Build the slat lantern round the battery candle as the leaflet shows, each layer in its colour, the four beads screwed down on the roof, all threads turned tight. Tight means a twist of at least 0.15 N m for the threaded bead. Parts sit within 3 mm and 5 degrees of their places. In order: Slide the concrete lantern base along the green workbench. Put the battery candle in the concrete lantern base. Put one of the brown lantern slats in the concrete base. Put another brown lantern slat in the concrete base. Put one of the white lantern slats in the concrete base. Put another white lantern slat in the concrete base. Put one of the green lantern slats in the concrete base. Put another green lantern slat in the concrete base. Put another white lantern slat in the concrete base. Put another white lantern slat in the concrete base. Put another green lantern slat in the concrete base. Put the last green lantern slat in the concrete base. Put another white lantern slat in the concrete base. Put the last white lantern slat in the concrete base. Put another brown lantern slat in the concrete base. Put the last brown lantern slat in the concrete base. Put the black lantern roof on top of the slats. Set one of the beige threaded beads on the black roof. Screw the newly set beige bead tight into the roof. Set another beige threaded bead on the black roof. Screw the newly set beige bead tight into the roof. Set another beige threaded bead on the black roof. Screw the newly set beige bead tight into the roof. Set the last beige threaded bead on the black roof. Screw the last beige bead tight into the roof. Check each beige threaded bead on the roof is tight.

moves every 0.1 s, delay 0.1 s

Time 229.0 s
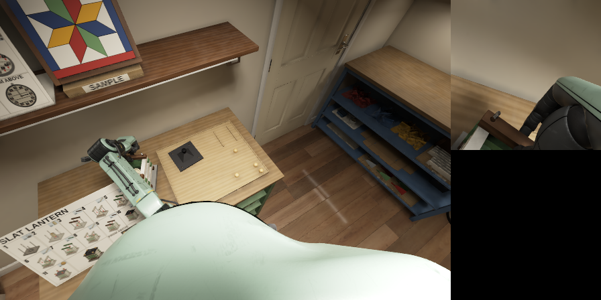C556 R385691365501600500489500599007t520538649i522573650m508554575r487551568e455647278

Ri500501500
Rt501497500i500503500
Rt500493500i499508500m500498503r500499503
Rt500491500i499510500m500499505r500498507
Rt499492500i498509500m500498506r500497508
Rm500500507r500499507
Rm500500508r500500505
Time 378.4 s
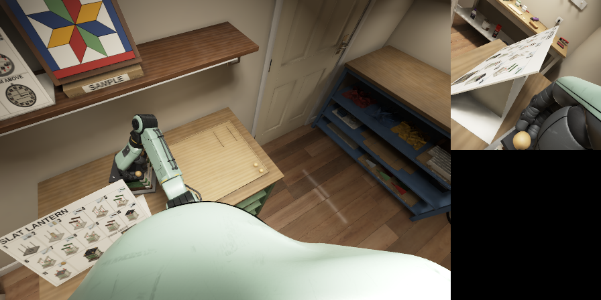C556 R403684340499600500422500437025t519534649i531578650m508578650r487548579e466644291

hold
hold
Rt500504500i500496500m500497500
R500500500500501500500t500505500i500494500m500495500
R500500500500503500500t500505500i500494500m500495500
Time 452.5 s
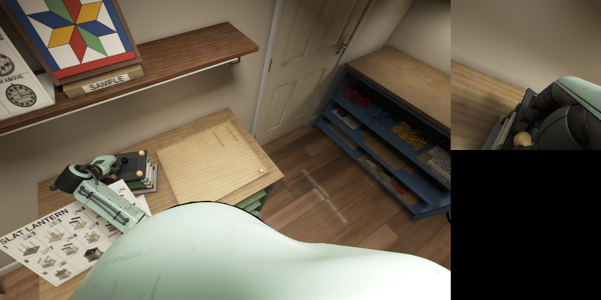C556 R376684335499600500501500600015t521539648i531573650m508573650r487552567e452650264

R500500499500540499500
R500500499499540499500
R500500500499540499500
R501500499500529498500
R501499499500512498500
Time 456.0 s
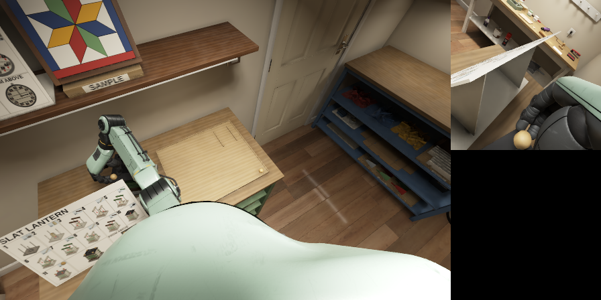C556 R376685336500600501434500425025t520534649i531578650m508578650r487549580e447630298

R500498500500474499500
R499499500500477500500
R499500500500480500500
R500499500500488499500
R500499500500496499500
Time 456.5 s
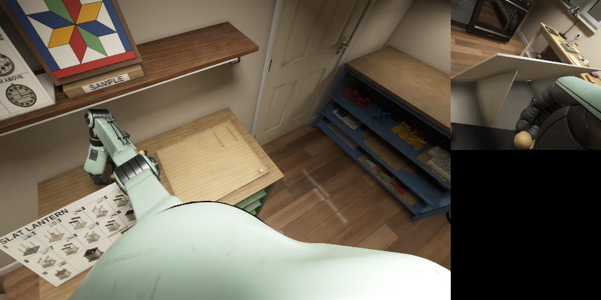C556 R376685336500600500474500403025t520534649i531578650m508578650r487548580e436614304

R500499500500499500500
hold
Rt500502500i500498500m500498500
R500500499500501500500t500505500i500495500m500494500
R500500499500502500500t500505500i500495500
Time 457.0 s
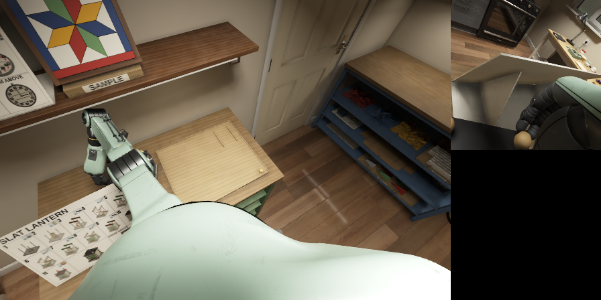C556 R376684336500600500476500403023t520535649i531577650m508577650r487548580e436614304

R500501499500503500500t500505500i500494500m500494500
R500501499500506500500t500503499i500498499m500498499
R501501499500514500500t501508498i499497499m500496498r500500498
R501501499500521500500t501514496i499496498m499495497r500500496
R501500499500525500500t502514496i499495498m499494497
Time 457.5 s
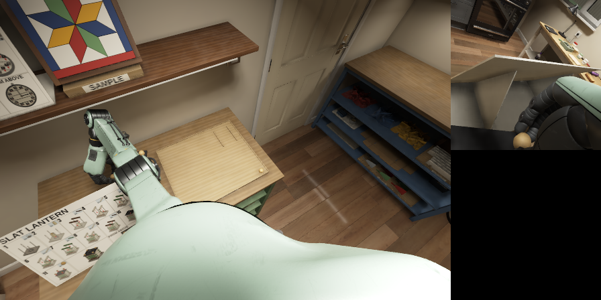C556 R376684335500600500460500408017t519537649i531573650m508573650r487549579e442623301

R501500499500529500500t502515496i499494498m500493497r500500496
R501500499500533500500r500500497
R501500499500535501500r500500497
R501500499500538501500r500501497
R501500499500540500500
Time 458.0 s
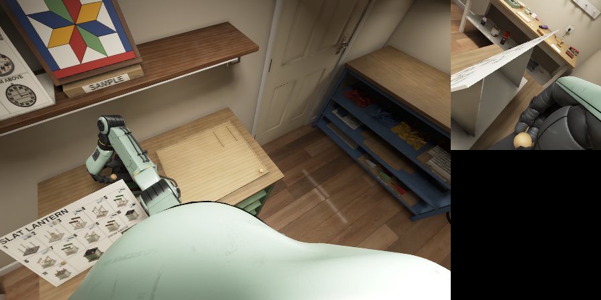C556 R376684335500600500415500448016t519538649i530573650m509573650r487549573e455641288

R500500499500540500500t503514496r500501497
R500500498500539501500
R501500498501538501500m499492497r500501497
R500500498501537500500
R500500498500535500500
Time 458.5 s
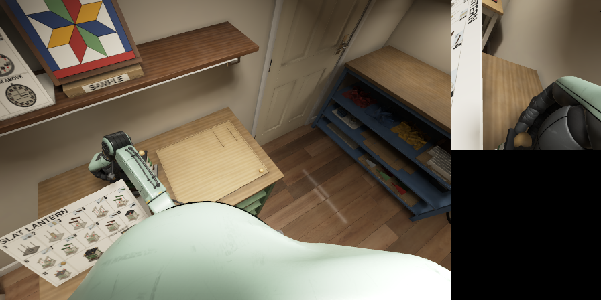C556 R376684335500600500402500520016t519538649i531573650m508574650r487550568e464652272

R500500499500534500500r499501499
R500500499501534500500
R500500499501533500500
R500500499500533499500
R500500499500534499500
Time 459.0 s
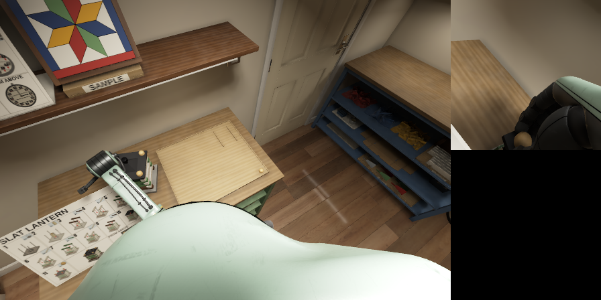C556 R376685335499600499434500576016t519539649i531574650m508574650r486552567e463655265

R500500499501535499500
R500500499501536499500
R500500499500537499500
R500500499500538499500
R499500499500540499500
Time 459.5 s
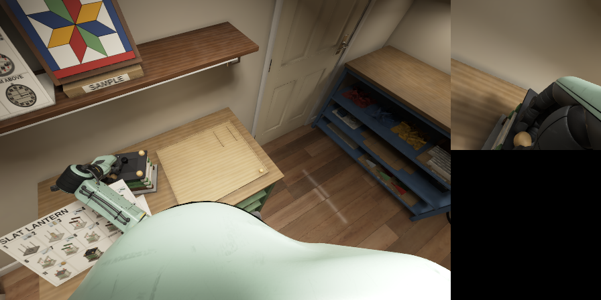C556 R376685335499600500498500600016t520539649i531574650m508574650r486552567e452650264

R499500499500541499500
R500500499500540499500
R500500500499539499500
R500499500499532499500
R500499499500516499500
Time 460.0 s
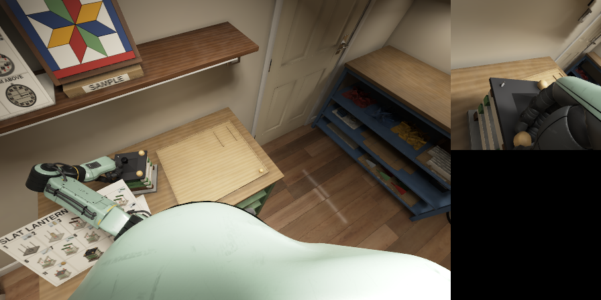C556 R376685335499600500563501578016t520539649i531574650m508573650r486552567e437639270

hold
hold
hold
R501500500499499500500t500507498i499496499m500496498
R501500501499498500500t500501500i500499500m500499500
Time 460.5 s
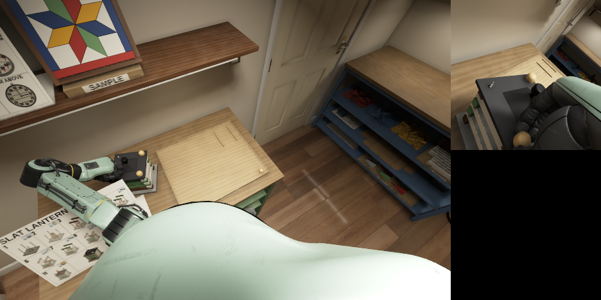C556 R376685335500600500573500568016t520538649i531574650m508573650r486552567e433635272

R501499501500496500500t500499500i500501500m500501500
R501499501500491500500
R500500501500478500500i500501500m500502500
R500500501500466500500t500500499i500501500m500502500
R501500500500461500500t500497500i500503500m500504500
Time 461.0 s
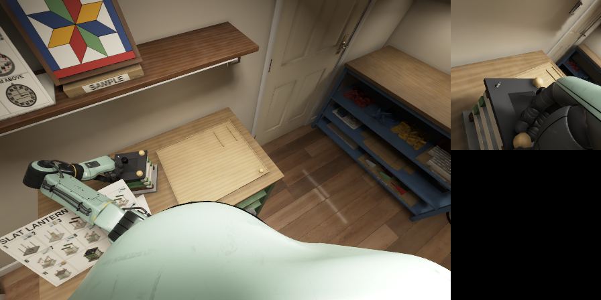C556 R376685335500600499553500585020t520536649i531575650m508575650r486552567e441642268

R502500500501460501500t500497500m500503500
R501500500501460501500r500499502
R500500500500461501500t499500500r500498506
R500500501500463501500r501497508
R501500500500464501500r501498508
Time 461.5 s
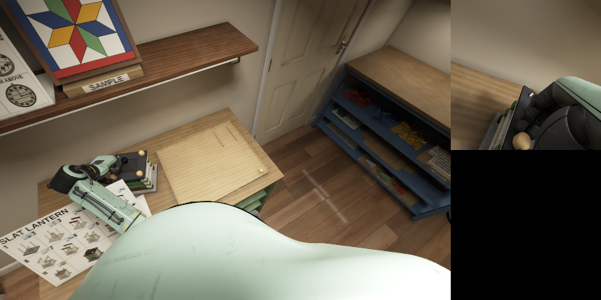C556 R376685335501600500480501598026t520534649i531578650m508578650r486550571e458653264

R501500500500465501500r500499506
R500500500500466501500r500500504
R500499501500466501500
R500500501500467501500
R500500501499467501500
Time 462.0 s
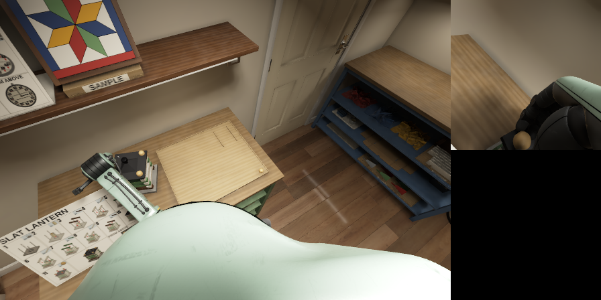C556 R376684335501600500428500569025t519534649i531578650m508578650r487548579e464654266

R500500501499466501500
R500500501499465500500
R500500501499464500500
R499499501499463501500
R500499501499462501500
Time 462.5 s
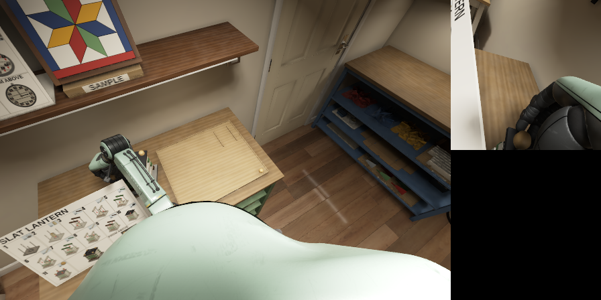C556 R377685336501600501400501502025t519534649i531578650m508578650r487548579e461649279

R500499501499461500500
R499499501499461500500
R499499501499461500500
R500499500499463500500
R500498500499466499500
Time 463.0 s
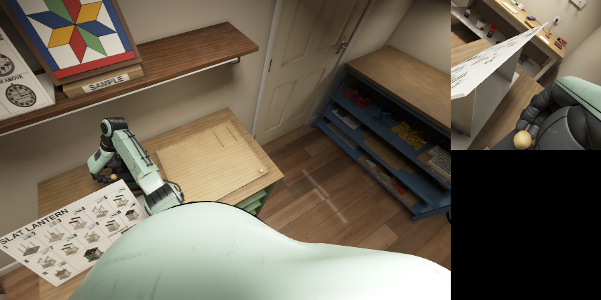C556 R376685336500600500425500434025t520534649i531578650m508578650r487548579e449633295

R500499500500470499500
R499499500500474500500
R499499500500477500500
R500499501500480499500
R500499500500487499500
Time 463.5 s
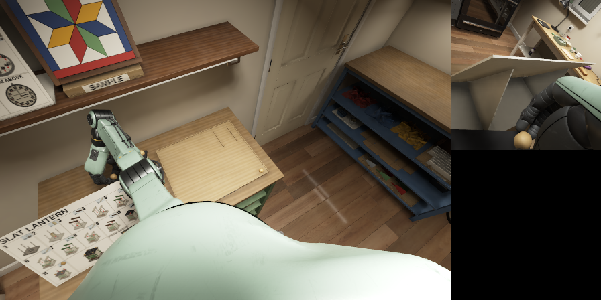C556 R376685336500600500469500405025t520535649i531578650m508578650r487548579e437615304

hold
hold
hold
hold
hold
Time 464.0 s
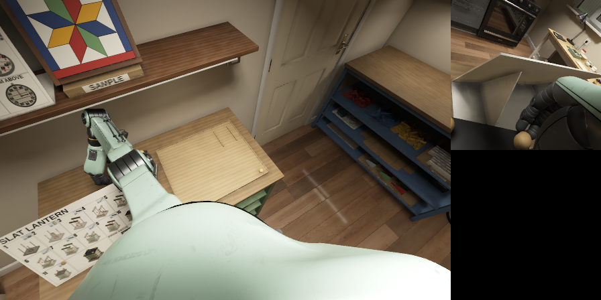C556 R376684336500600500476500403025t520534649i531578650m508578650r487548579e436613305

Rt500503500i500496500m500496500
R500500499500502500500t500505500i500494500m500494500
R500500498500504500500t500505500i500494500m500494500
R501500498500507500500t500502500i500494500m500499499
R501501499500514500500t500503499i500498499m500497498
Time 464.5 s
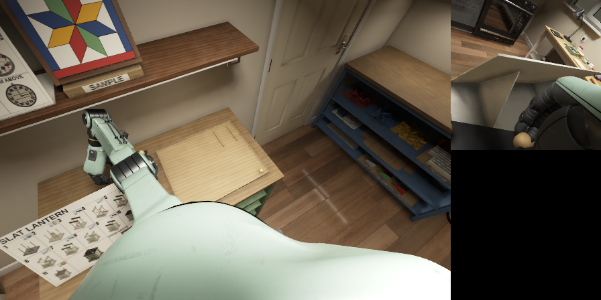C556 R376684335500600500470500405018t519537649i531572651m508574651r487548579e438617303

R500501500500521500500t501509498i499498499m500495498r500500498
R501500500500525501500t502514496i499496498m500493498r500500496
R501500500500529501500
R500500499500533500500i499495498r500500496
R500500499500536500500r500500497
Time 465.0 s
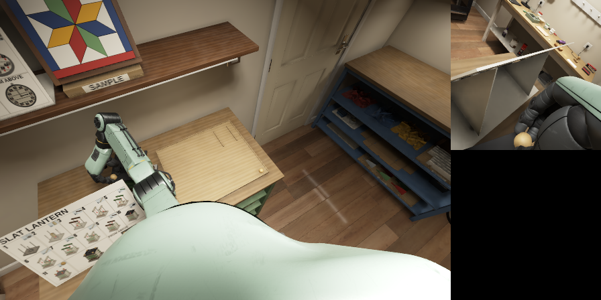C556 R376685335501600500427501432015t519539649i531572650m508573650r487548575e450634294

R501500499500538501500r500500497
R501500499500539501500r500501497
R500500499500540500500
R500500499500539500500m499493497r500501497
R501500498501537500500
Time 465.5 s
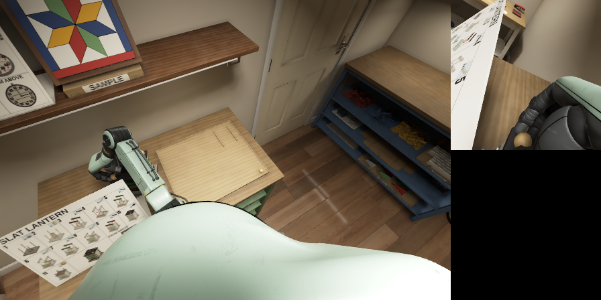C556 R376685335500600499400500500015t519539648i531572650m508573650r487549570e462649278

R500500499501536500500r500501498
R500500499501535500500
R500499499501535500500t503511497r500502499
R500500499501534500500
R500500499501533499500
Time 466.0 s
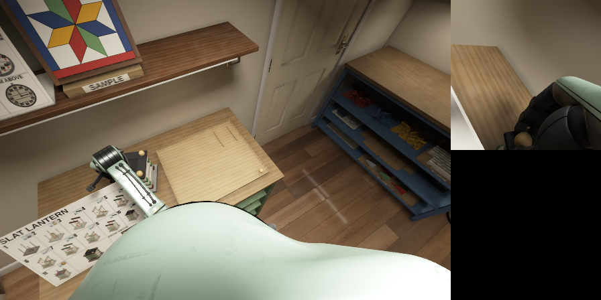C556 R376685335500600499419500558014t519539648i531572650m508573650r487551568e465654268

R500499499500533499500
R500499499500534499500
R500500499501535499500
R500500499501536499500
R500499499500537499500
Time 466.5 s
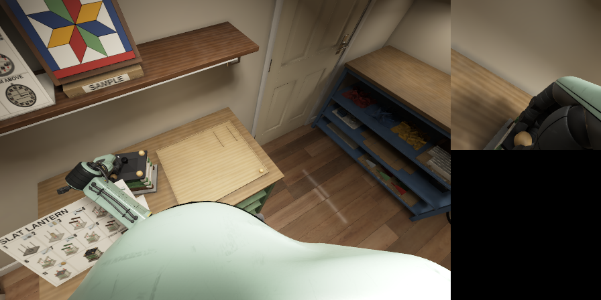C556 R376685335499600500471500596014t520540648i531573650m508573650r487552568e460654263

R500500499500538499500
R499500500500539499500i498492498m500494498r500500499
R499499500500540499500
R500499499500540498500
R500499500499540498500
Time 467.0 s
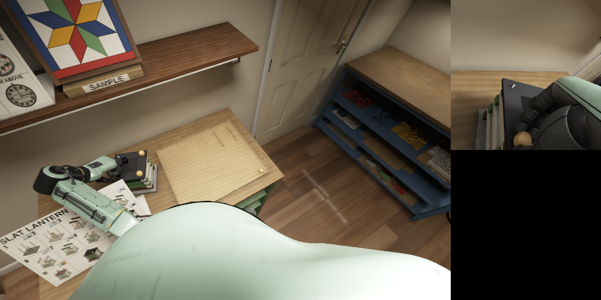C556 R376685335499600500551500586014t521540648i531573650m508573650r487552567e440642268

R500499500499530499500
R501499499500513499500
R501499499500503500500
hold
Rt500511497m500495498
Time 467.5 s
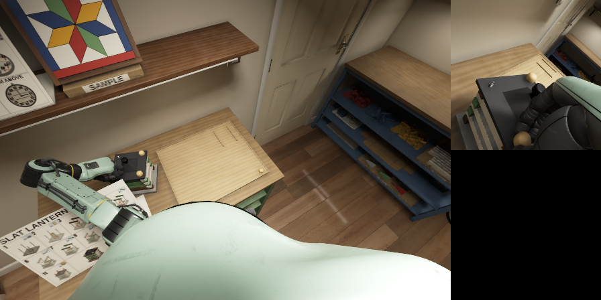C556 R376685335500600501573500568014t521539648i531573650m508572650r487552567e433635271

Rt500506499i499496499m500498499
R501499500499499500500t500501500i500499500m500500501
R501499501499497500500t500499500i500501500m500501500
R501500501500494500500
R501500501500485500500t500500499i500501499m500501499
R500500501500471500500t500500499i500502500m500502500
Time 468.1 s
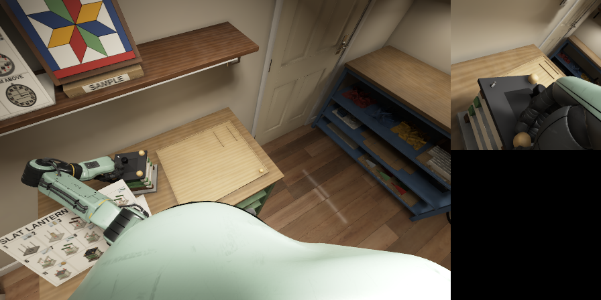C556 R376685335500600500568500574018t521537649i531574650m508574650r487552567e436638270

R501500500500463500500t500497500i500504500m500504500
R501499500501460501500m500504500
R501500500501460501500t499498500m500502500
R501500500500461501500t499500500i500501500m500501500r500498504
R500500501500461501500r500498506
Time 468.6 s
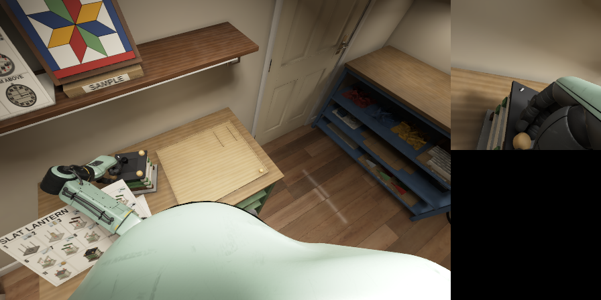C556 R376685335501600500502500600025t521534649i531578650m508578650r487552567e453651264

R500500501500463501500r500499506
R501500500500464501500r500499507
R501500500500465501500r500499506
R500499500500466501500m501500500r500499505
R500500501500467501500
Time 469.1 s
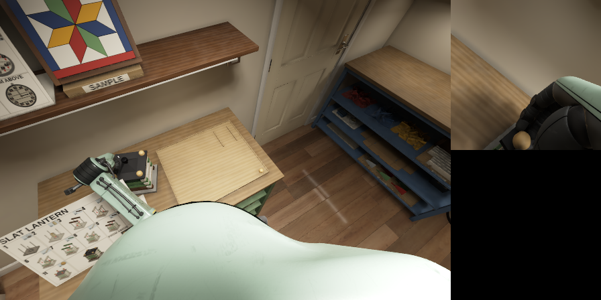C556 R376685335501600500437501578025t520534649i531578650m508578650r487549578e464654265

R500500501500467501500
R500500501499467501500
R500500501499466501500
R500499501499465501500
R500499501499464500500
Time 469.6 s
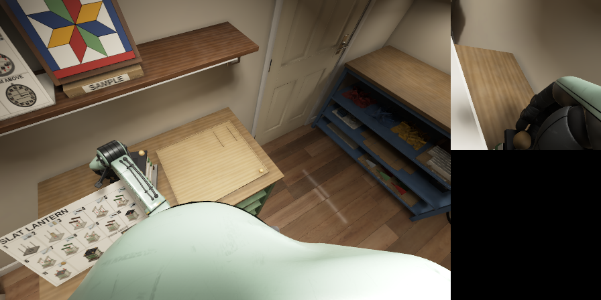C556 R376685335500600501405500530025t520534649i531578650m509578650r487549580e464653272

R500499501499462500500
R500500501499461500500
R500500501499461500500
R499499501499461500500
R500499501499462500500
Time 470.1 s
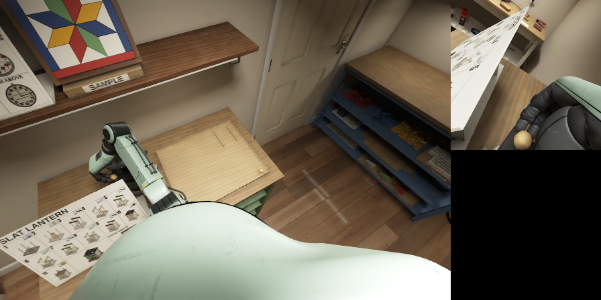C556 R377685336500600501409500459025t520534649i531578650m509578650r487549580e456642287

R500499500499465500500
R499499500500468500500
R499499500500472499500t499499500
R500499500500476499500t498499500
R500499500499478500500t498498500
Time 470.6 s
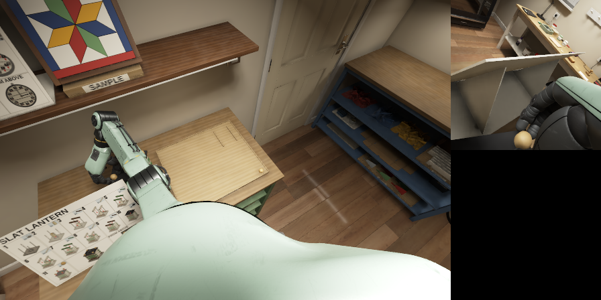C556 R376685336500600500457500410024t520535648i531578650m509578650r487549580e441621302

R500499501500483500500
R500499501500491499500
hold
Rt501500500
hold
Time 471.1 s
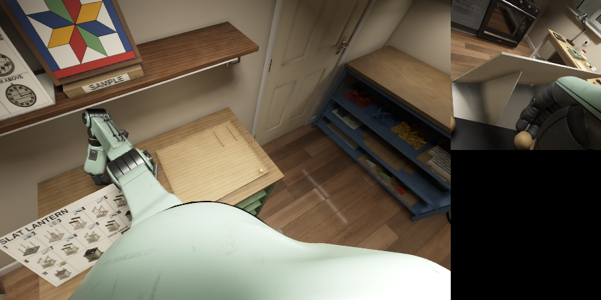C556 R377685336500600500477500403026t519534648i531578650m509578650r487549580e436612305

Rt500502500i500497500m500497500
R499500499500501500500t500504500i500495500m500495500
R499501498500502500500t500504500i500495500m500495500
R500501498500504500500t500504500m500494500
R501500499500509500500t500501500m500499500
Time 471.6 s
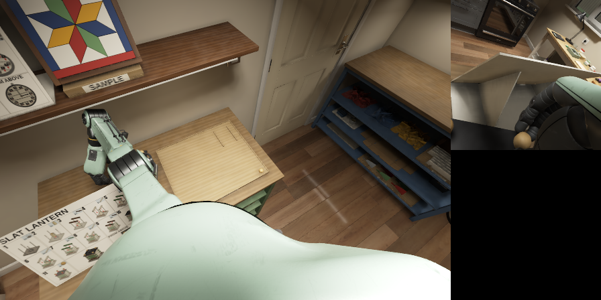C556 R376685335501600500474500403018t519536649i531574650m509574650r487549580e437615304

R501500499500517500500t501506498i499497499m499498498r500500499
R501500500500523501500t502511497i499495498m499496497r500500496
R501500500500526501500t502513496i499495498m499495497
R501500499500530500500t502512497r500500496
R500500499500532500500i499494498m500495498r500500497
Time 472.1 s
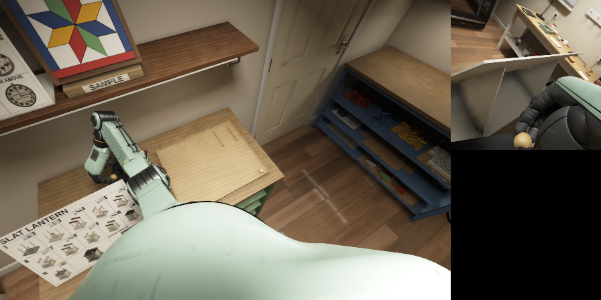C556 R376685335500600500439500421016t519538648i531573650m508573649r487549576e448632296

R500500499500535500500r500500497
R501500499500539501500r500501497
R501500499500540501500
R501500499500539500500r500501497
R500500499501538500500
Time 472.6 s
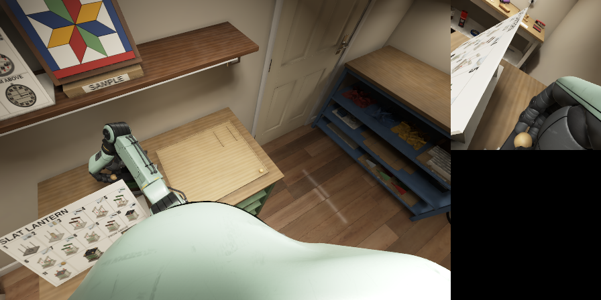C556 R377685335500600499402500481015t519539648i531573649m508573649r487550571e460648281

R500500499501538500500r500501497
R500499499501537500500
R500499499501535500500
R500500499501533500500
R500500499501533500500
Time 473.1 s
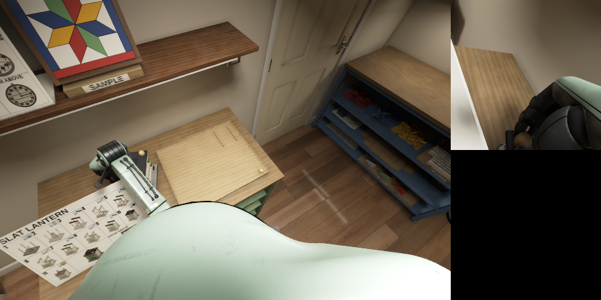C556 R377685335500600499413500549015t519539648i531573649m508573649r487551568e465654268

R500500499500533499500
R500499499500534499500
R500500499501534499500
R500500499501535499500
R500499499500536499500
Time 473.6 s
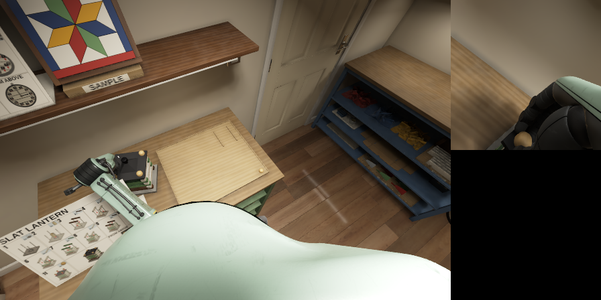C556 R376685335499600499454500589015t519539648i531573650m508573649r487551568e462654263

R500499499500537499500
R500500499500538499500
R500500499500540498500
R500499499500540498500
R500499500500540499500
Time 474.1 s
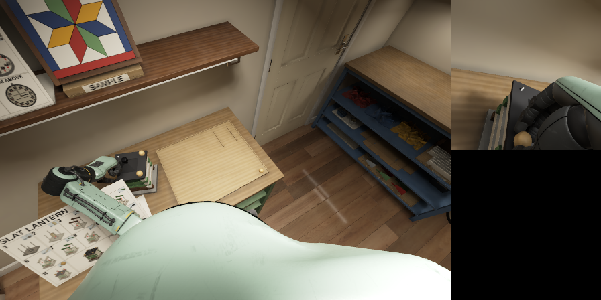C556 R376685335499600500533500594015t520539648i531574650m508573649r487551568e443645267

R500499500499539499500
R500499499499527499500
R501499499500511499500
hold
R501499499t499509497m500496499r500501499
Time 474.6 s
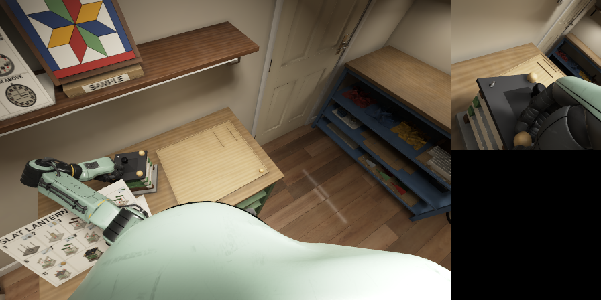C556 R376685335500600500573500568015t520539648i531574650m508573649r487551568e433635271

hold
R501499500t500504499i499497499m500498499r499500500
R501499500500498500500t501500500i500501500m500500499r500499501
R501499501500496500500t500499500m500501500
R501499501500493500500i500501500m500501500
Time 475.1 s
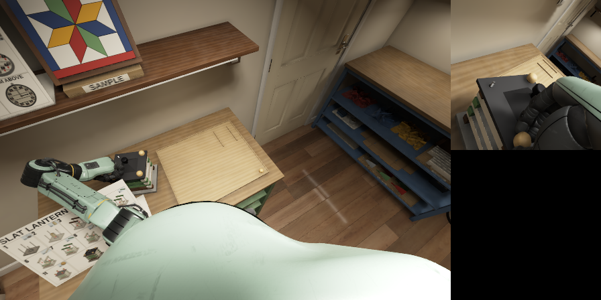C556 R376685335500600500571500570018t521537648i531575650m508573649r486551568e434636271

R501500501500483500500i500501500m500501500
R500500501500469500500t500499500i500502500m500502500
R501500500500462500500i500502500m500503500
R501500500500460501500
R501500500500460501500m500501500
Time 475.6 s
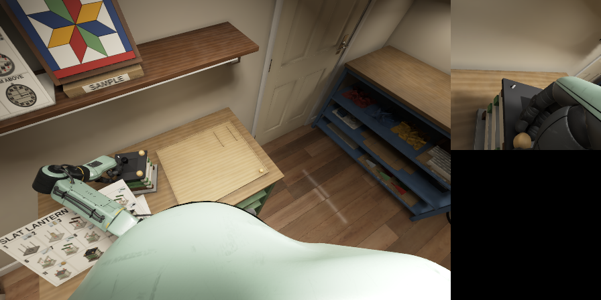C556 R376685335500600500522500598023t521535648i531577650m508577649r487551568e447647266

R501500500500461501500
R501500501500462501500
R500500500500463501500t499500500i500501500m500501500r500499505
R500500500500465501500t499499500r500499506
R501500501500466501500r500499506
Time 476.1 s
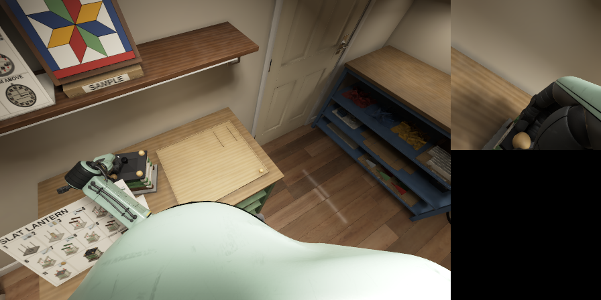C556 R376685335501600500452501587023t520535648i531578650m508577649r487549572e461654264

R500500501500466501500r500499504
R500500500500467501500r500499504
R500500500499467501500r500500504
R500500501499466501500r500500503
R500500501499466500500
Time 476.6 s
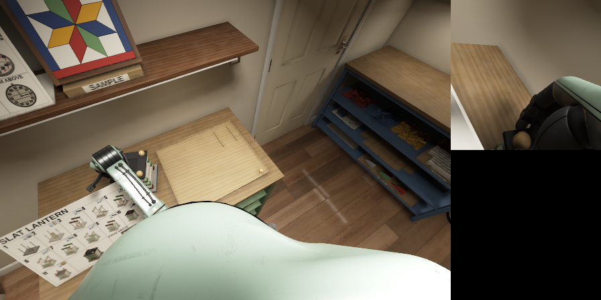C556 R377685335500600501408500540024t520535648i531578650m508578649r487549579e465653270

R500500501499465500500
R500500501499463500500
R500500501499462500500
R499499501499461500500
R500499501498461500500
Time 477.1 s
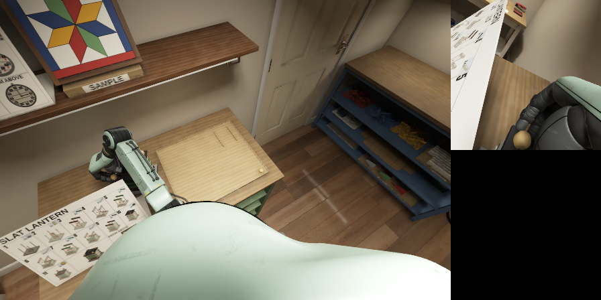C556 R376685336500600501405501470024t520535648i531578650m508578649r487548579e458645285

R500499501498461500500
R500499501499463500500
R499499500499467500500
R499499500499469500500t498499500
R500499500500472499500
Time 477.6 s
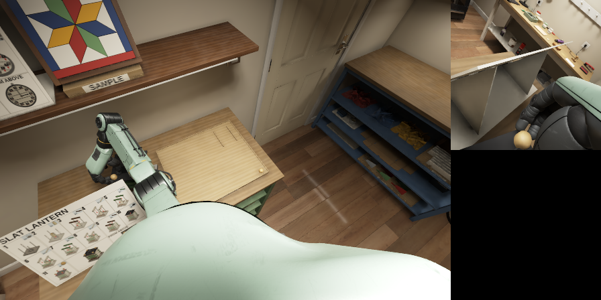C556 R376685336499600500440500420024t521535648i531578650m508578649r487548579e448631297

R500499500500477499500
R500499500500479500500t498498501
R500499501500484500500
R500500500500492499500
Rt501500500
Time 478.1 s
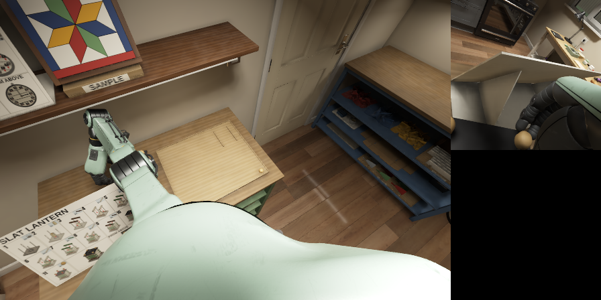C556 R377685336500600500476500403025t519534649i531578650m508578649r487548579e436613305

hold
hold
hold
R500500500500501500500t500504499i500497500m500498500
R500500499500502500500t500506499i500496500m500496500
R500500498500504500500t500505500i500495500
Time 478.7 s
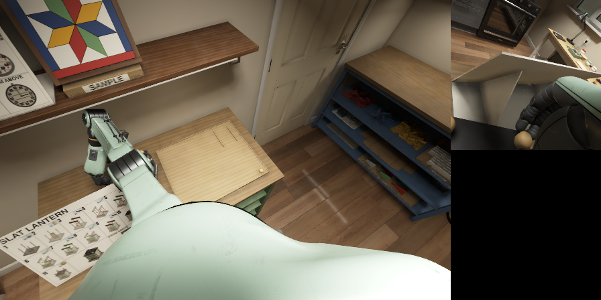C556 R376685336500600500476500403024t520535649i531577650m508577649r487548579e436613305

R500499498500507500500t500500501i500495500m500496500
R500499498500514500500t500501500i499500500m501500500
R500500499500521500500t501507498i499499499m500499499r500500499
R501501500500525500500t501513496i499497498m500497498r500500496
R501500500500529501500t501513496i499495498m499495498
